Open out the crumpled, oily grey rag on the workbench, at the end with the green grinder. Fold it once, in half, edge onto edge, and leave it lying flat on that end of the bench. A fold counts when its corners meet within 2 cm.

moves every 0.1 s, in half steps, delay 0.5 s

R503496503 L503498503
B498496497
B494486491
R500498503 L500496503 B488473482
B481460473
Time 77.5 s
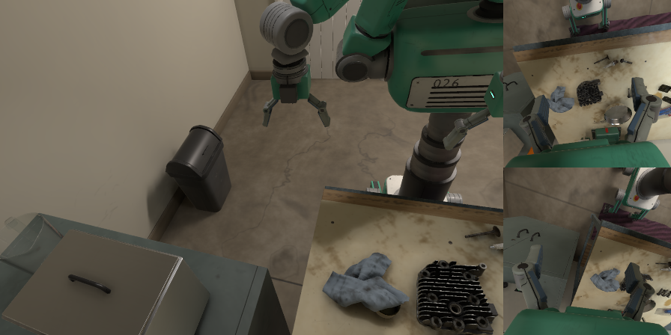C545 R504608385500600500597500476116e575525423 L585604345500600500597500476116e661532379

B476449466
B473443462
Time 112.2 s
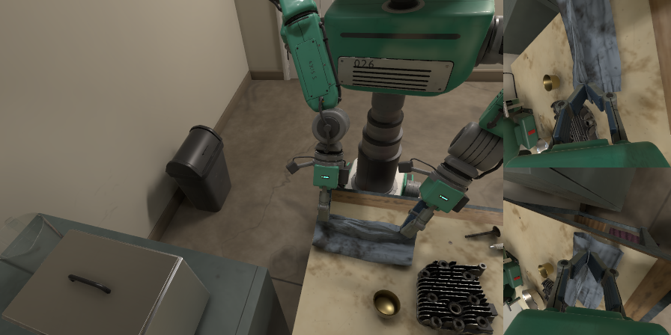C545 R514653352483586451527552581003e510544436 L556654337445578469527552581003e629542377

R505522528491500503500e543502495 L505518526490500501500e469506505
R506528530494500503500e497512489 L505524523e467510503
R502526523496500501500e455520485 L504524518494500500500
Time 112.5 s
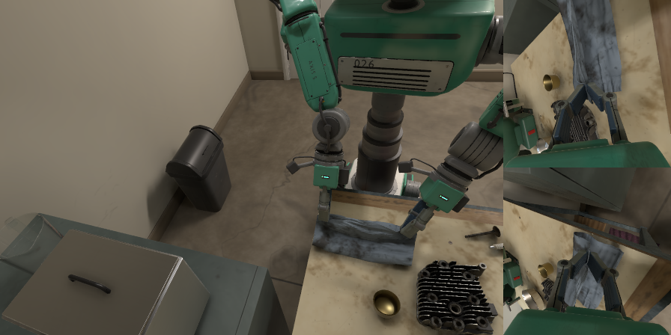C545 R514653352483586451527552581003e510544436 L556654337445578469527552581003e629542377

R498522513 L500520511
R498514507497500500513 L498512507497500500513
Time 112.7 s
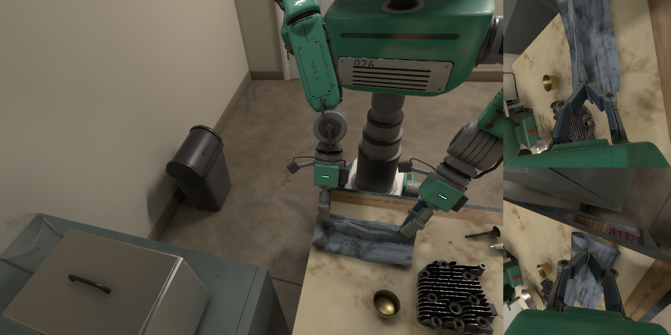C545 R514655354483585449527553580003e512544436 L556655339444577468527553580003e629542377

R500504506 L501504504
hold
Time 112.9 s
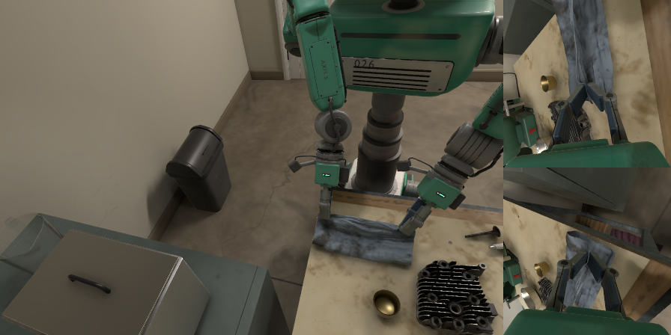C545 R515657356483583447526555579003e517544436 L557657340444575466526555579003e627543378

hold
L499496501
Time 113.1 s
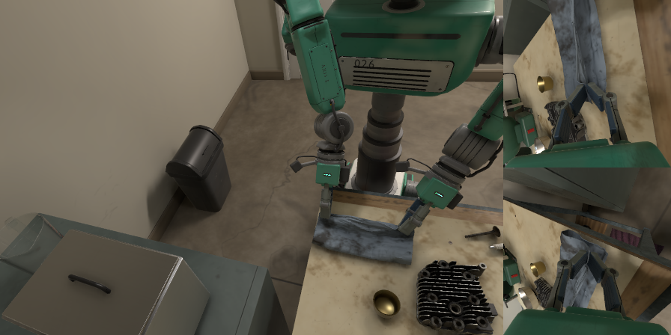C545 R515660358482582446526557578003e513545434 L557660342444575464526557578003e624544378

hold
hold
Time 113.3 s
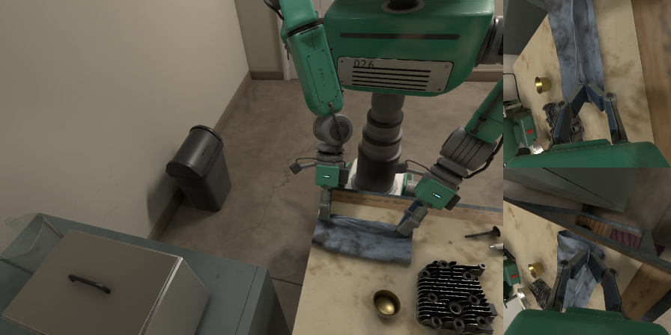C545 R515661358482582446526557578003e510546434 L557661343444574464526557578003e623545377

R501496504 L500496506
R503494509 L503494509
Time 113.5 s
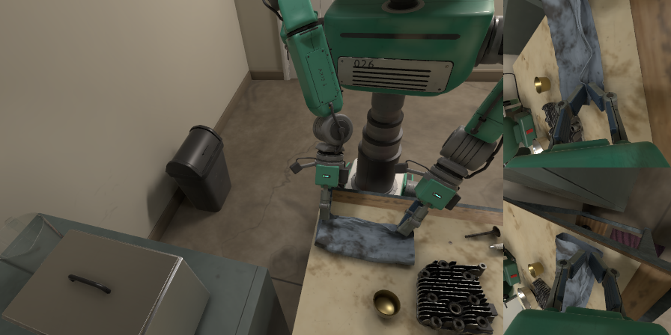C545 R515662358482582445526558577015e509547433 L557662343444574464526558578011e622545377

R504492516 L504492516
R505492523 L507490521
R508490528 L506488527
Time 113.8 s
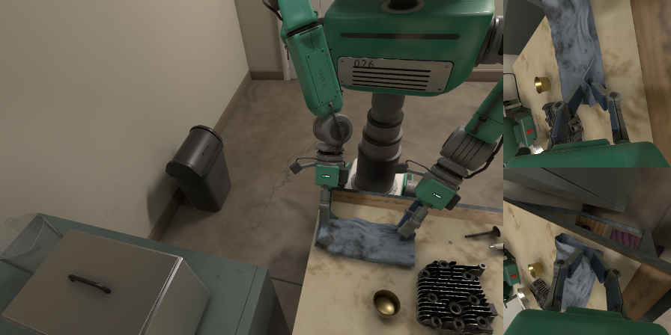C545 R515662358482582445526558577016e509547433 L557661343444574464526558578016e622545377

R509482530 L508482528
R509468533 L509472533
